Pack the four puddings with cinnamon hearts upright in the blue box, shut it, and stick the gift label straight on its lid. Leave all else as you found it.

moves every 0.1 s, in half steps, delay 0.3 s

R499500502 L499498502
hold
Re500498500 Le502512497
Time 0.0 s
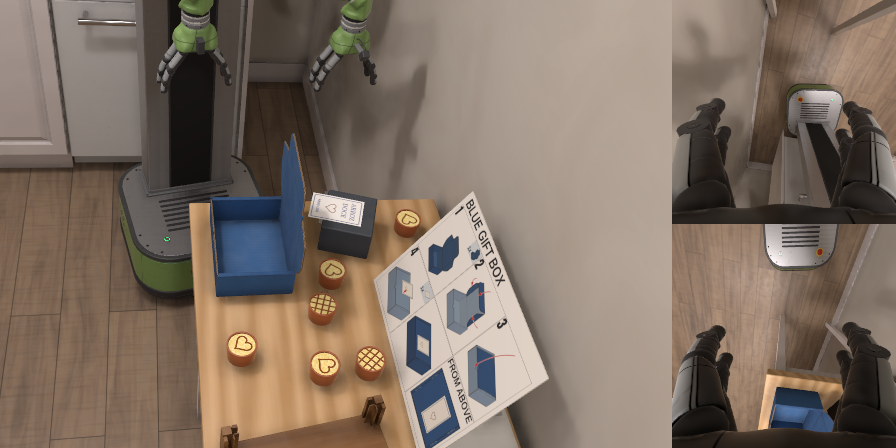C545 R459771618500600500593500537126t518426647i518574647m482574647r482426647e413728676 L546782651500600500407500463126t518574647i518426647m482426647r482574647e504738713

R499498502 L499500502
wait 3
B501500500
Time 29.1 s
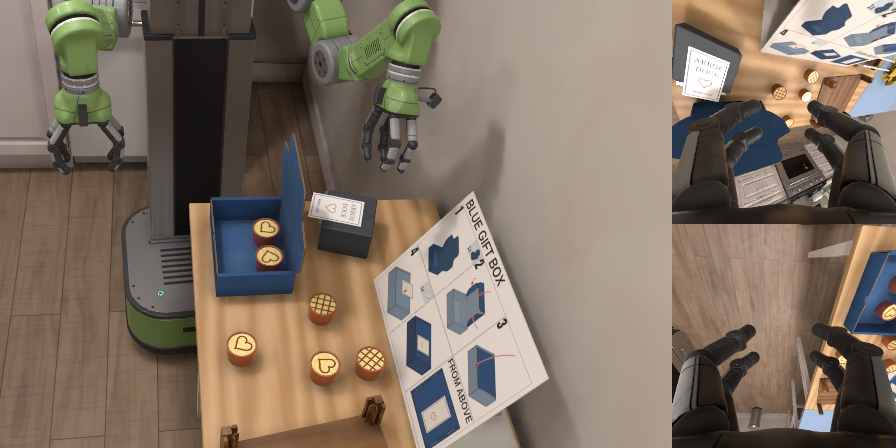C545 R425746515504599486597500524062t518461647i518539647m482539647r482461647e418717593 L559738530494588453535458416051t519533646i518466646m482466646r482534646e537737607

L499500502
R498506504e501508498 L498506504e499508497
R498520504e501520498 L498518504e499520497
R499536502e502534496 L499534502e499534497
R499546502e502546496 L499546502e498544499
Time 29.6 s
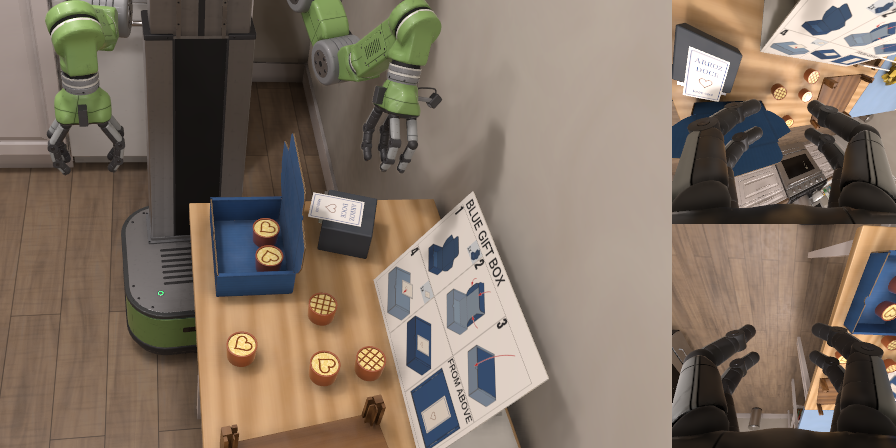C545 R425746515504599486597500524062t518461647i518539647m482539647r482461647e418718593 L559738530494588453535458416051t519533646i518466646m482466646r482534646e537738607

R499552502e501552498 L499552502e498550499
R499550502e501550498 L499550502e499550497
R499546502e501546498 L499544502e499546497
R498542504e501544498 L498542504e499544497
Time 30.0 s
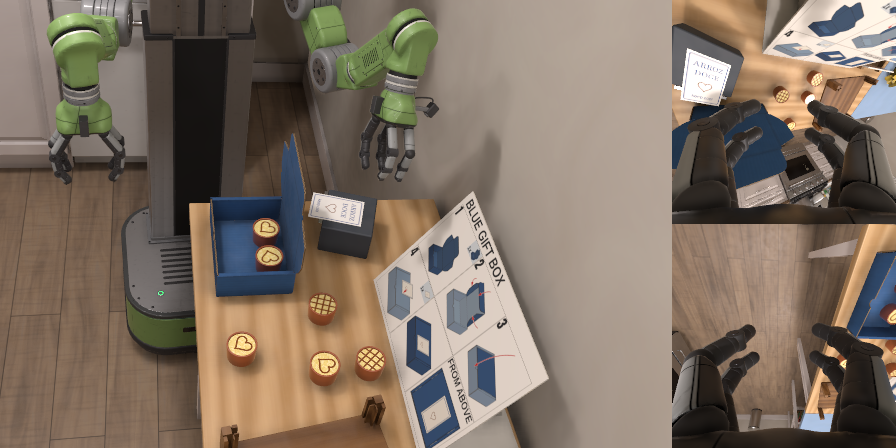C545 R425754515503599487597500524062t518461647i518539647m482539647r482461647e418727593 L559747530494588453535458416051t519533646i518466646m482466646r482534646e536747607

R498542504e502544496 L498542504e499542497
R499540502e502542496 L498540504e501542498
R499540502e502542496 L499540502e501540498
R499538502e502540496 L499538502e502540496
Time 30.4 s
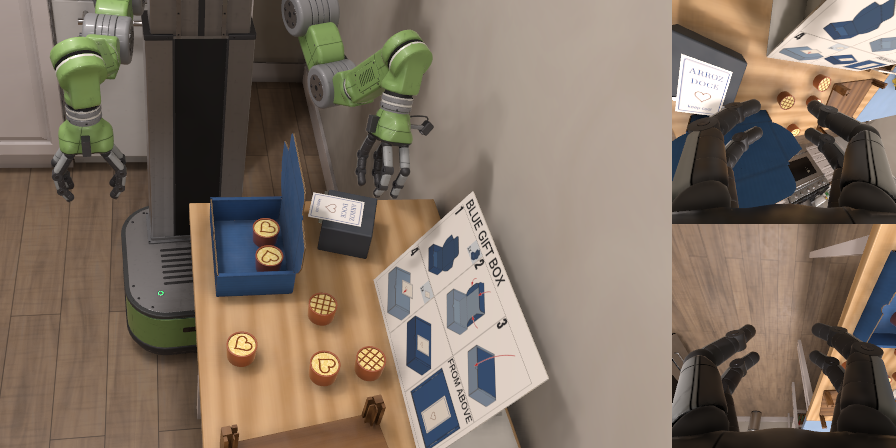C545 R424765515504599486597500524062t518461647i518539647m482539647r482461647e418737593 L559757530494588453535458416051t519533646i518466646m482466646r482534646e536757607

R499530502e502534496 L499530502e502534494
R499516502e502520496 L499514502e502520494
hold
L498498504
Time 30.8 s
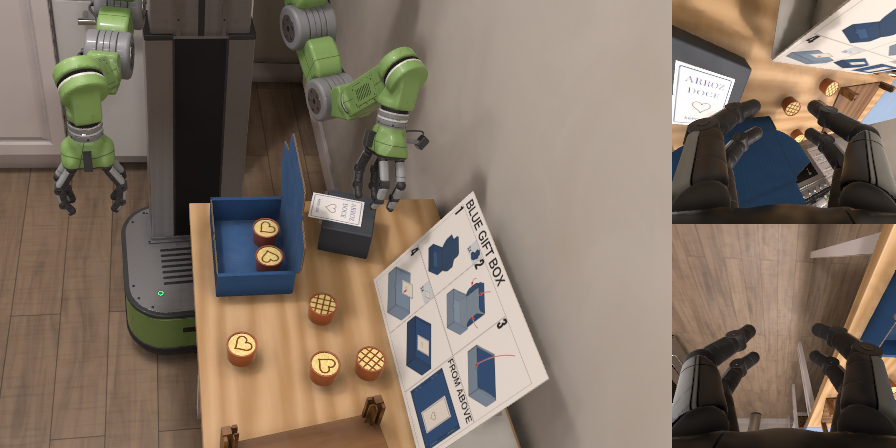C545 R424773515503599487597500524062t518461647i518539647m482539647r482461647e418745593 L559766530494588453535458416051t519533646i518466646m482466646r482534646e536766607

hold
hold
hold
B500498502
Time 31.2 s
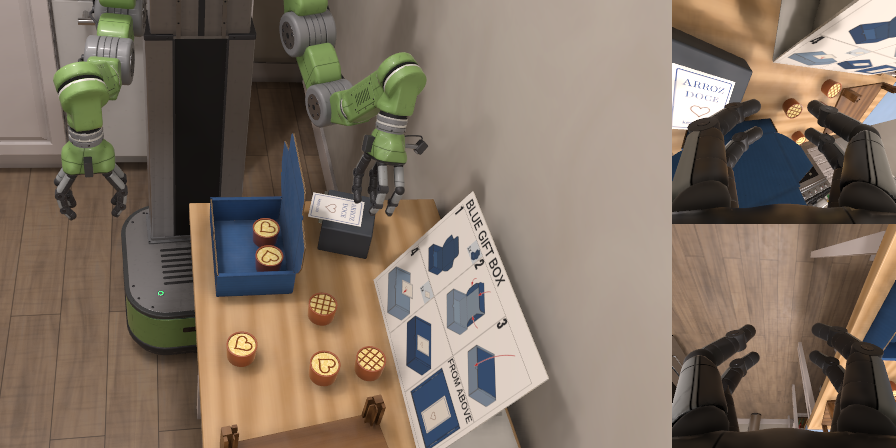C545 R424774515504599486597500524062t518461647i518539647m482539647r482461647e418746593 L559767530494588453535458416051t519533646i518466646m482466646r482534646e537766607

B500495506
R498498504 B500489512
B500483519
B501477526
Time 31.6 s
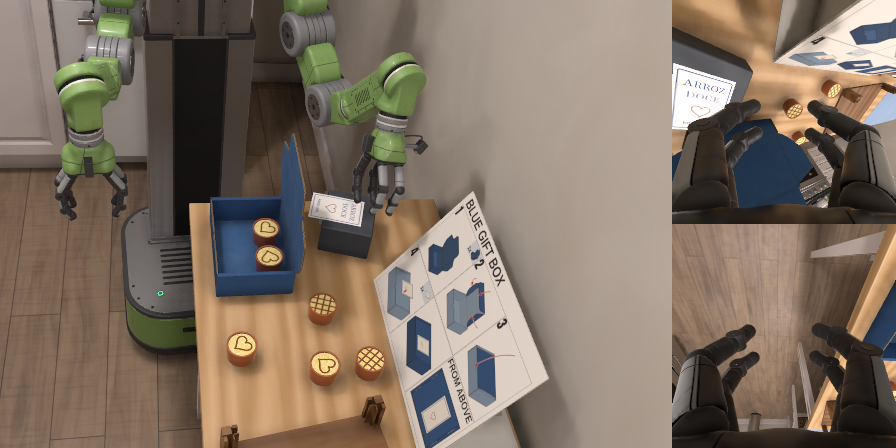C545 R425775515503599487597500524062t518461647i518539647m482539647r482461647e418746593 L559767530494588453535458416051t519533646i518466646m482466646r482534646e536766607

B501472532
B501467538
B501462543
B502457549
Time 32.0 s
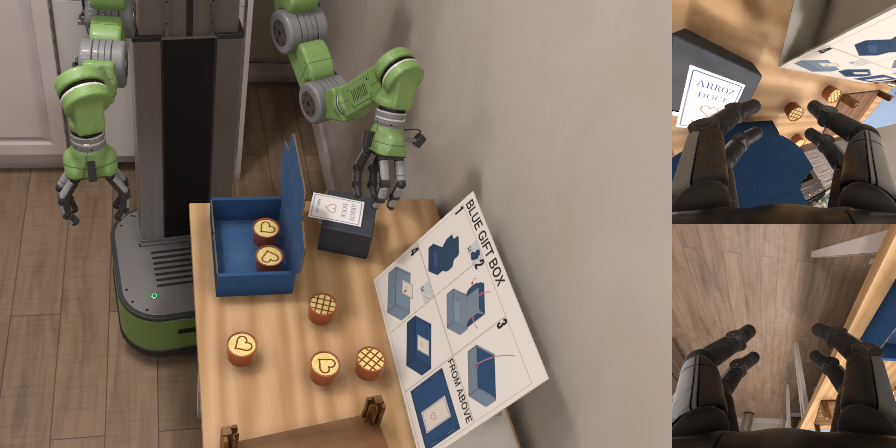C545 R427774510505599487595500531062t518461647i518539647m482539647r482461647e414746587 L559767535497588453541458419051t519533646i518466646m482466646r482534646e531766610

R497500501 B503453554
B503449558
B503445562
B503441567
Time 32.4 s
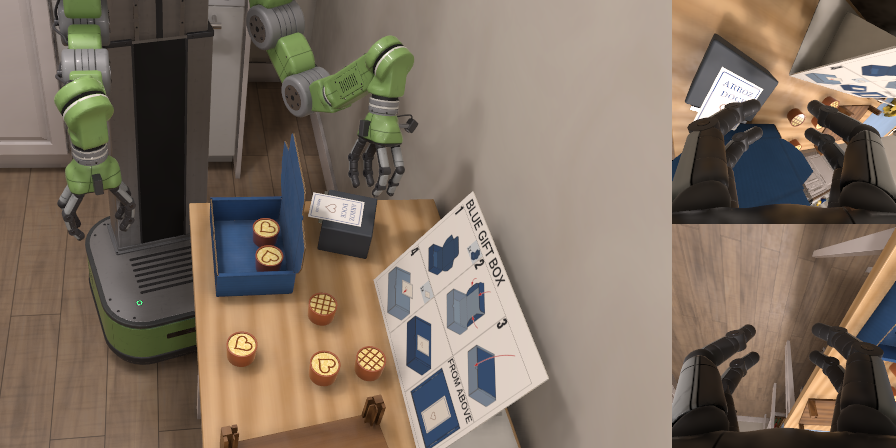C545 R431774502506599488589500545062t518461647i518539647m482539647r482461647e407746576 L559767546504588453552458426051t519533646i518466646m482466646r482534646e520766615

B504438571
B505436574
B505434576
B505432577
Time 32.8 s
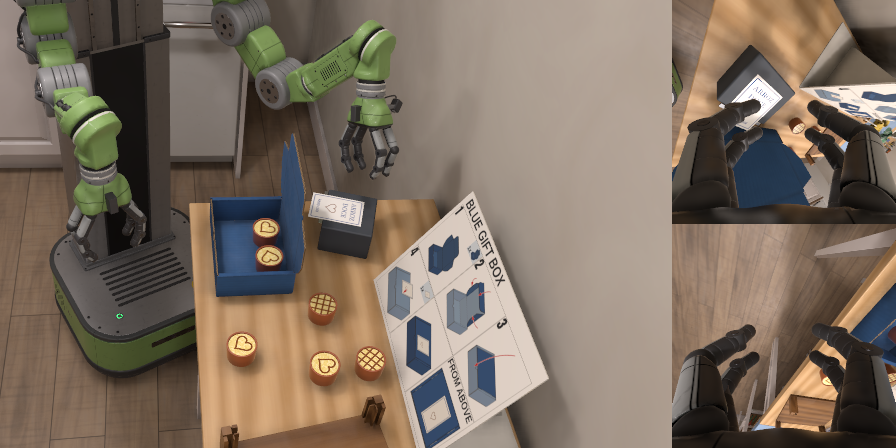C545 R439774491509599489579500561062t518461647i518539647m482539647r482461647e401746559 L555767559513588455566458438051t519533646i518466646m482466646r482534646e503766620

B505430579
B505430580
B505430581
B505429581
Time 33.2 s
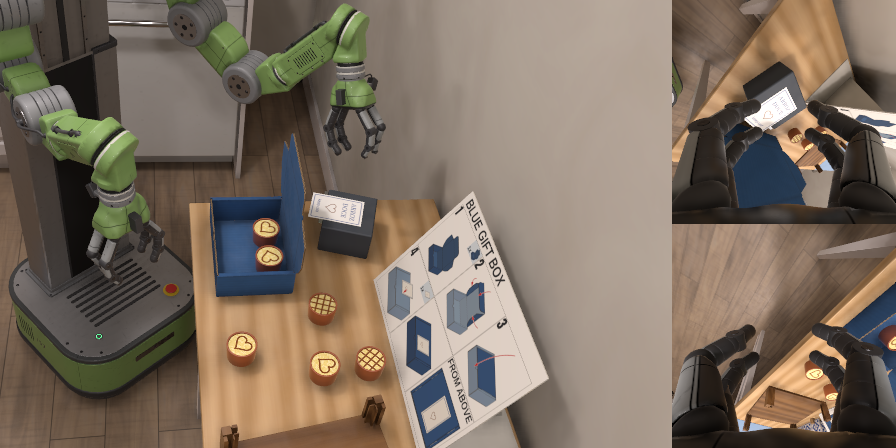C545 R451775480511599491563500578062t518461647i518539647m482539647r482461647e398746538 L548767573523588459579458454051t519533646i518466646m482466646r482534646e484766621

B505429581
B505431579
B505432577
B505434575
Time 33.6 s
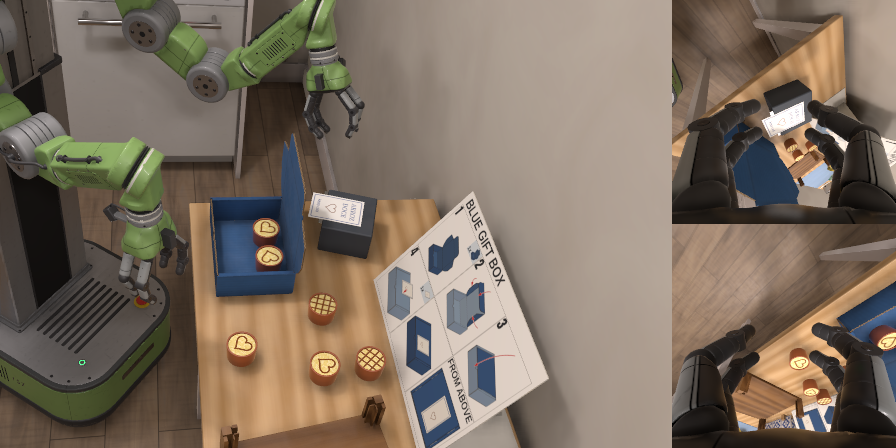C545 R465774473513599494542500591062t518461647i518539647m482539647r482461647e400746516 L537767587533588466587458475051t519533646i518466646m482466646r482534646e463766617

B505437573
B504439570
B503442566
B503446562
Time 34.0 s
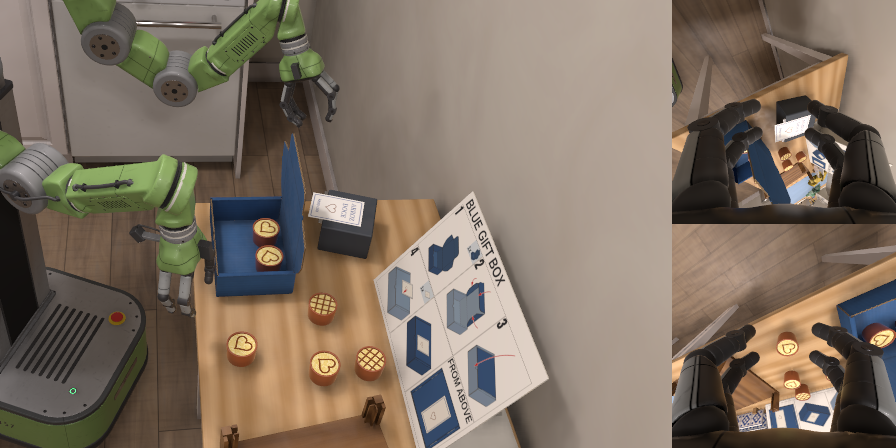C545 R480775468514599497520500598062t518461647i518539647m482539647r482461647e407746497 L525767596539588474591458495051t519533646i518466646m482466646r482534646e446766609

B503450558
B502453553
B502458548
B502463542
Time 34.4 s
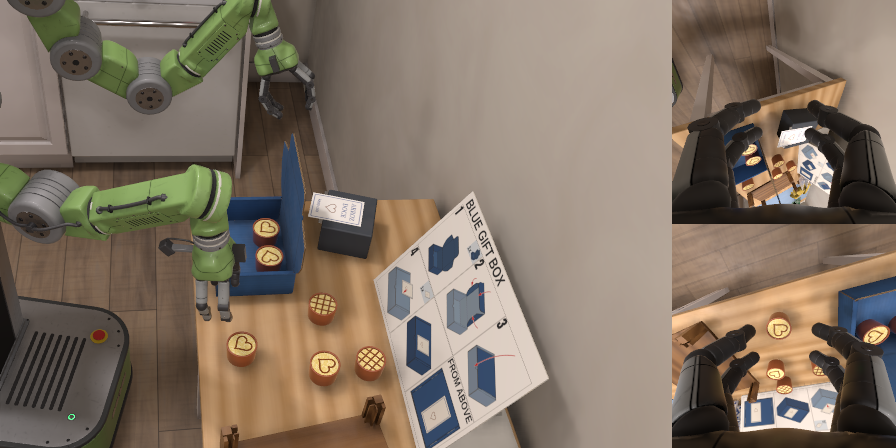C545 R493775468514599500502500600062t518461647i518539647m482539647r482461647e416746482 L513767601544588482590458512051t519533646i518466646m482466646r482534646e433766600

B501468537
B501473531
B501479525
B500484518
